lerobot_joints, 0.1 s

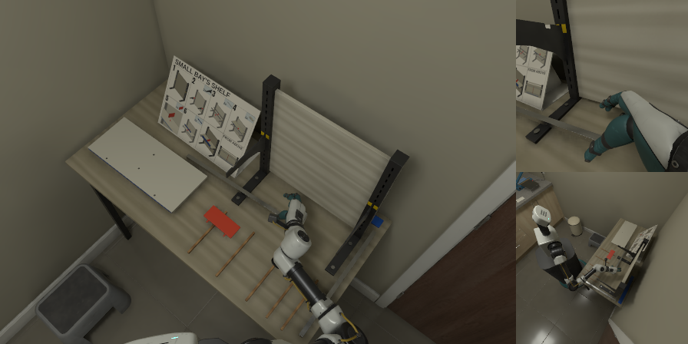R joints -7 51 110 6 -46 98, 511 -459 78, 58 23 -78, 56 -81 18, 85, tips 15 -5 125, 23 94 127, 6 96 126, -10 40 66, -21 39 59. Torso joints 278. Base. Camera -68 -132 1410, 48 -20 -86, -36 -93 2
{"j1.pos": -6.7, "j2.pos": 51.1, "j3.pos": 109.7, "j4.pos": 5.5, "j5.pos": -46.4, "j6.pos": 98.0, "grip.pos": 88, "thumb_x.pos": 15.2, "thumb_y.pos": -4.5, "thumb_z.pos": 124.7, "index_x.pos": 23.4, "index_y.pos": 94.4, "index_z.pos": 127.2, "middle_x.pos": 6.2, "middle_y.pos": 95.9, "middle_z.pos": 125.5, "ring_x.pos": -9.8, "ring_y.pos": 40.4, "ring_z.pos": 66.0, "little_x.pos": -21.1, "little_y.pos": 39.5, "little_z.pos": 59.1, "t1.pos": 277.8, "forward.pos": 0.0, "left.pos": 0.0, "turn_left.pos": 0.0}

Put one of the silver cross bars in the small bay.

{"j1.pos": 1.9, "j2.pos": 43.9, "j3.pos": 107.7, "j4.pos": 6.5, "j5.pos": -52.7, "j6.pos": 85.6, "grip.pos": 74, "thumb_x.pos": 15.3, "thumb_y.pos": 3.7, "thumb_z.pos": 124.9, "index_x.pos": 23.5, "index_y.pos": 89.4, "index_z.pos": 125.6, "middle_x.pos": 6.2, "middle_y.pos": 84.2, "middle_z.pos": 125.5, "ring_x.pos": -9.9, "ring_y.pos": 40.3, "ring_z.pos": 65.8, "little_x.pos": -20.9, "little_y.pos": 39.5, "little_z.pos": 59.2, "t1.pos": 277.7, "forward.pos": 0.0, "left.pos": 0.1, "turn_left.pos": 0.0}
